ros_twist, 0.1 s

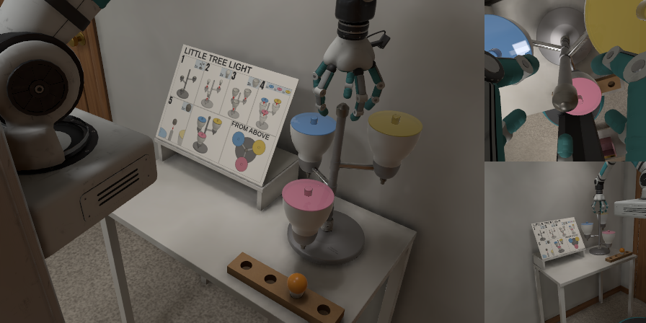R 639 -201 392, 1 0 -100, -97 -23 0, 90, tips 0 -53 147, 50 -16 147, 31 43 146, -31 43 146, -50 -16 147. Base. Camera -235 -526 845, 69 46 -55, 56 -83 0

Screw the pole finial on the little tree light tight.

twist: {linear: {x: -0.067, y: 0.024, z: 0.087}, angular: {x: -0.15, y: -0.33, z: 0.41}}
gripper: {position: 0.090}
thumb: {thumb_x: 0.000, thumb_y: 0.000, thumb_z: 0.000}
index: {index_x: 0.000, index_y: 0.000, index_z: 0.000}
middle: {middle_x: 0.000, middle_y: 0.000, middle_z: 0.000}
ring: {ring_x: 0.000, ring_y: 0.000, ring_z: 0.000}
little: {little_x: 0.000, little_y: 0.000, little_z: 0.000}
cmd_vel: {linear: {x: 0.000, y: 0.000}, angular: {z: 0.00}}
